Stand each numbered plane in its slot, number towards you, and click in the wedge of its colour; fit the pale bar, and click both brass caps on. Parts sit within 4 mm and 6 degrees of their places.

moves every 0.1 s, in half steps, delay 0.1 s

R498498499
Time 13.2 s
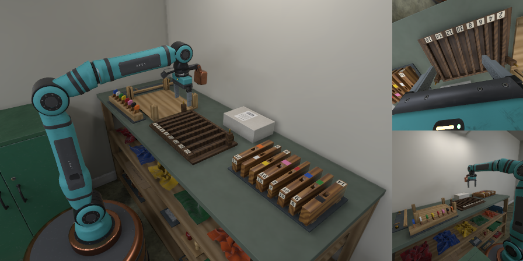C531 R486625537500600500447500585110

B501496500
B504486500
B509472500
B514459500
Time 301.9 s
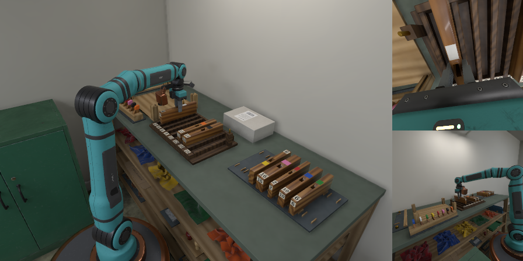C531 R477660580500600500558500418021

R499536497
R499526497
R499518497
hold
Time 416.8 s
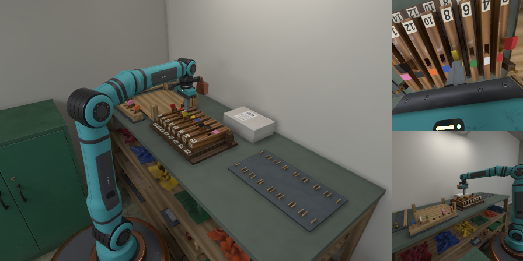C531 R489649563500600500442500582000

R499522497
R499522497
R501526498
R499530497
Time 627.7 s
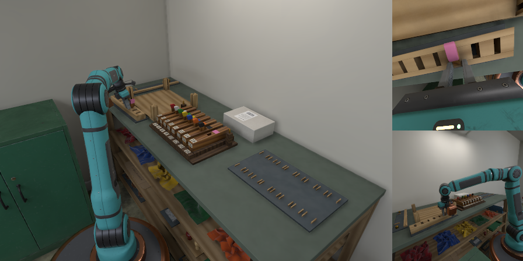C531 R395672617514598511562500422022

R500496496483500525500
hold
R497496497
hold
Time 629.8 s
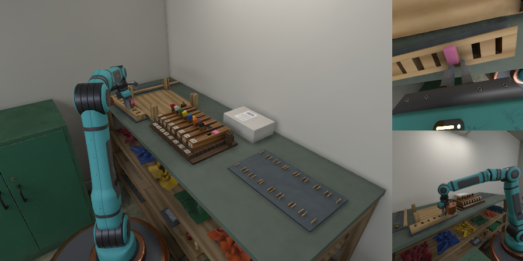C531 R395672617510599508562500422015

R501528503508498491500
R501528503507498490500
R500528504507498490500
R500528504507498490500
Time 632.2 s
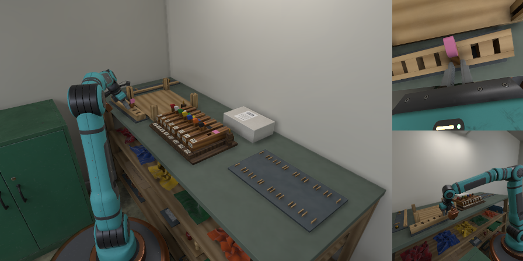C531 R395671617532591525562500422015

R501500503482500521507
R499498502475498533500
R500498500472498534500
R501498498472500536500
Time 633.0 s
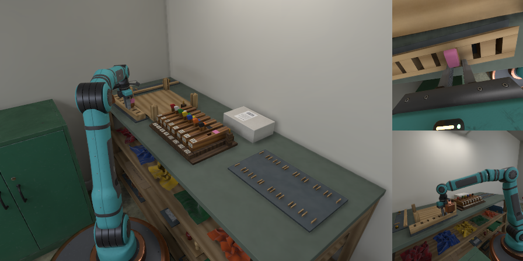C531 R395672618502600502562500422022

hold
hold
R501516498
R503530497
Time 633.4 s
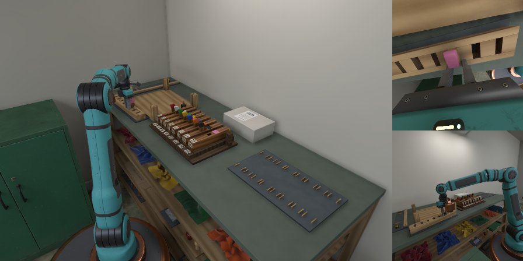C531 R395672617500600501562500422022

R503530497502500496500
R503530499502500494479
R503530499503500493500
R503530499505500493500
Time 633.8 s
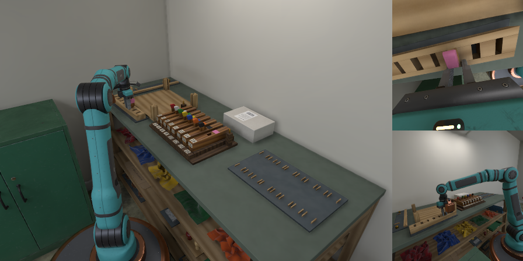C531 R395672617502600502562500422019

R502530501505500493500
R503530499506502492500
R503530499506502492500
R503530499506502492500
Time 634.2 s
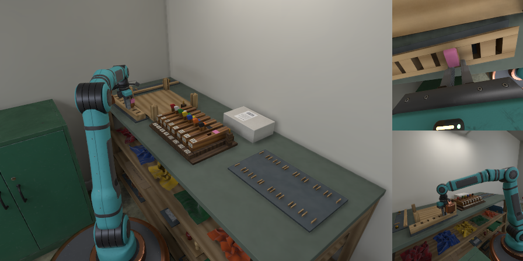C531 R395672617505600504563500422016

R503528499506502492500
R504528500507502490500
R504528500508502491500
R504528500508502492500
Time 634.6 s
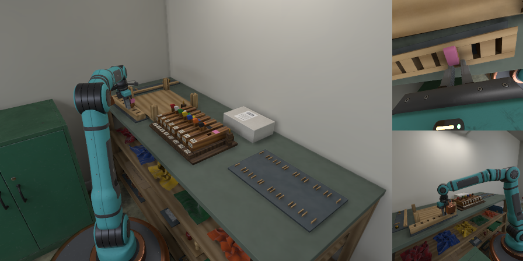C531 R395672617509599507563500422016

R504528500506502492500
R504528500506502492500
R504528500507502490500
R504528500508502491500
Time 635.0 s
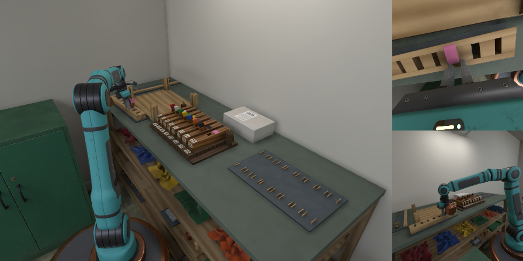C531 R395672617513599510563500422016

R504528500506502492500
R504528500506502492500
R504528500506502492500
R506528501506502492500
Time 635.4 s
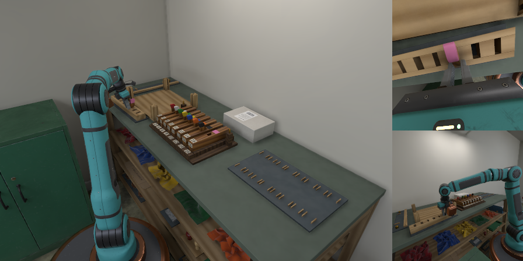C531 R395672617517598513563500422016

R506528501506502492500
R506528501506502492500
R506528501506502492500
R506528501506502492500
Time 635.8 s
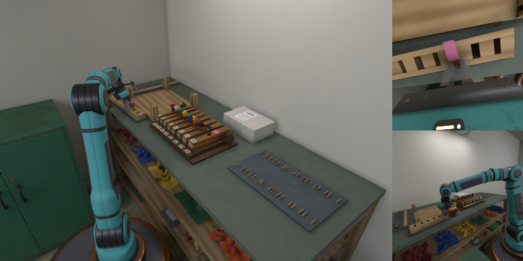C531 R395672617521596516563500422016

R506528501506502492500
R506528501506502492500
R506528501506502492500
R506526501505502493500
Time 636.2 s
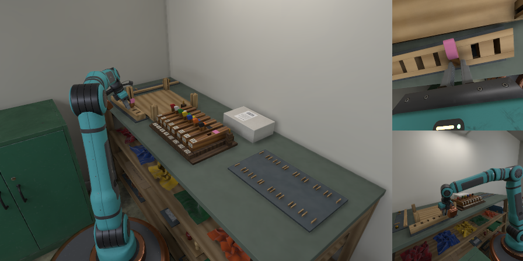C531 R395672617525595520563500422016

R506526501505502493500
R506526501505502493500
R506526501506502492500
R506526501506502492500
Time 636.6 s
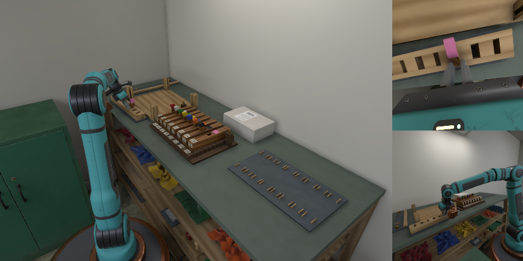C531 R394671617527594522563500422016

R508526501506502492500
R507526503505502493500
R507526503504502495500
hold
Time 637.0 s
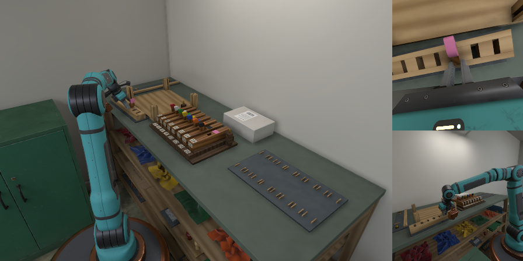C531 R394671617532591525563500422016

hold
hold
R506512501491502511510
R504500500482502523506
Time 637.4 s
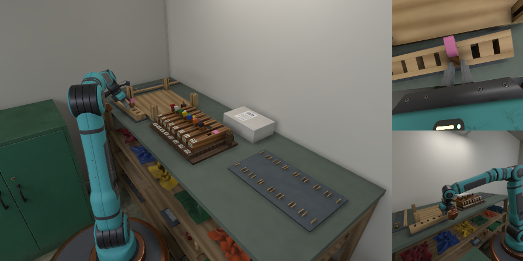C531 R394671617532591526563500422016

R502498501475502533500
R499496497472500534500
R502496496472500536500
R500496496474500535500
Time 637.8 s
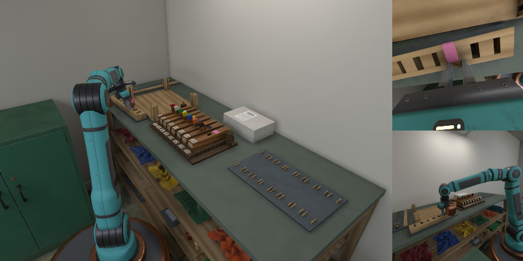C531 R395672618514598511562499422022

R499498497483500525500
R499498497
hold
hold
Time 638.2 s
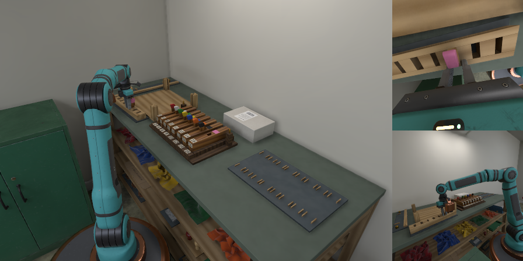C531 R395672617500600501563500422022

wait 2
R499496502
R500500504
R501516503
R502530501
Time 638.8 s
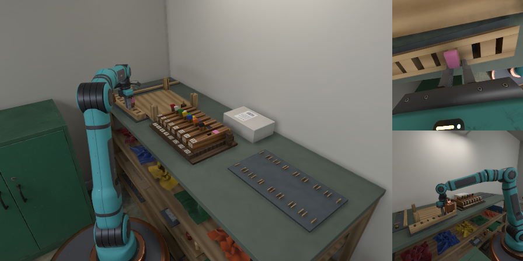C531 R395672618501600501562500422022

R501530498501500498500
R501530498502500494479
R500530500503500493500
R500530500505500493500
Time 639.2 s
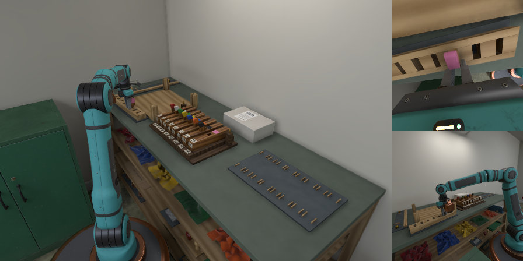C531 R395672618502600501562500422015

R500530500506500492500
R500530500506500492500
R500528500507500490500
R500528500508500491500
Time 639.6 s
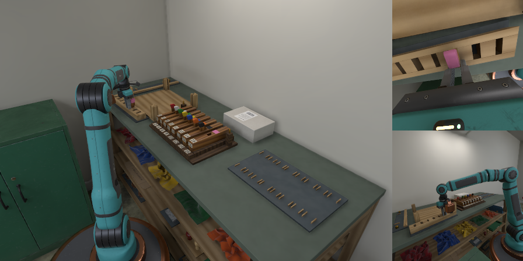C531 R395672618505600504562500422015

R500528500508500491500
R501528503508500491500
R501528503507500490500
R501528503507500490500
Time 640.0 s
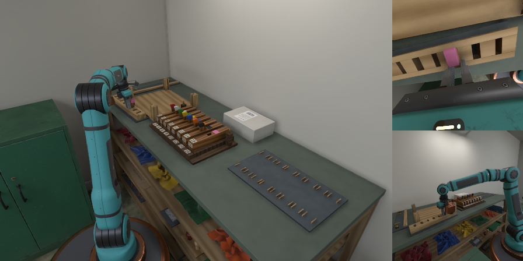C531 R395672618509599507562500422015

R501528503507500490500
R501528503508500491500
R501528503507500490500
R501528503507500490500
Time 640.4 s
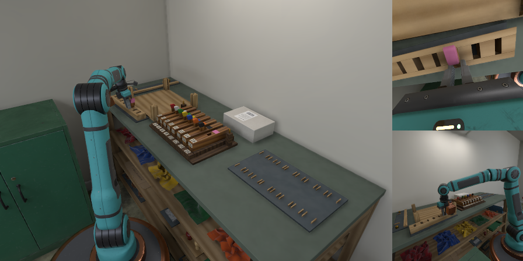C531 R395672618513599510562500422015

R501528503506500492500
R501528503508500492500
R501528503508500491500
R501528503508500491500
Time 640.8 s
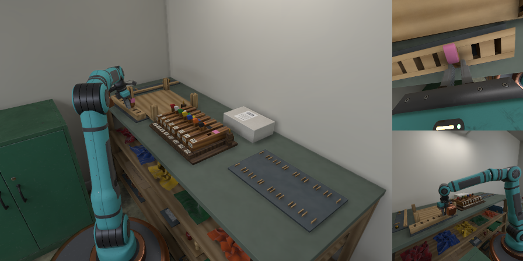C531 R395672618516598513563500422015

R503528503507500490500
R503528503506500492500
R503528503506500492500
R503528503508500492500
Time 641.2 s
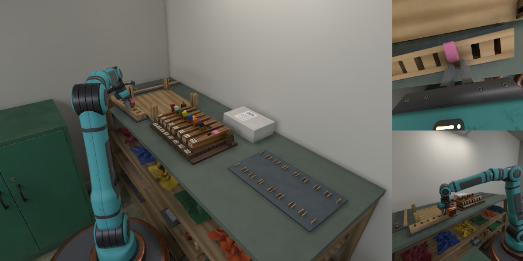C531 R395672618520597516563500422015

R503528503508500491500
R503528503508500491500
R503528503507500490500
R503528503506500492500
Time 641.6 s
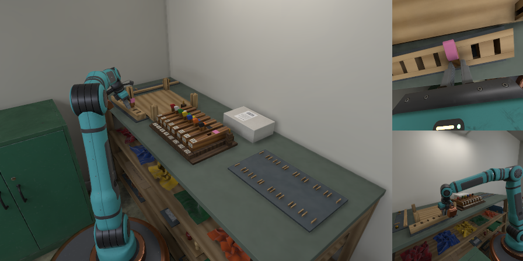C531 R395671618524595520563500422015

R503528503506500492500
R503528503506500492500
R503526503506500492500
R503526503506500492500
